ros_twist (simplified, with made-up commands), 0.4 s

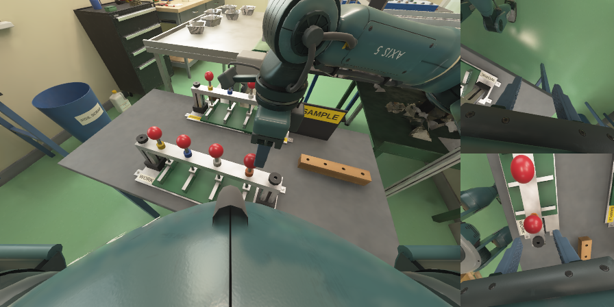R 314 -67 226, 0 1 -100, 96 -27 0, 54. L 241 474 231, 0 0 -100, 0 100 0, 54. Base. Head 0 52. Camera 105 1 478, 62 0 -78, 0 -100 0

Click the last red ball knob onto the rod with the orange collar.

right_twist: {linear: {x: -0.003, y: -0.254, z: 0.017}, angular: {x: 0.00, y: -0.01, z: 1.12}}
right_gripper: {position: 0.054}
left_twist: {linear: {x: 0.000, y: 0.000, z: 0.000}, angular: {x: 0.00, y: 0.00, z: 0.00}}
left_gripper: {position: 0.054}
cmd_vel: {linear: {x: 0.000, y: 0.000}, angular: {z: 0.000}}
head: {pan: 0.00, tilt: 0.00}
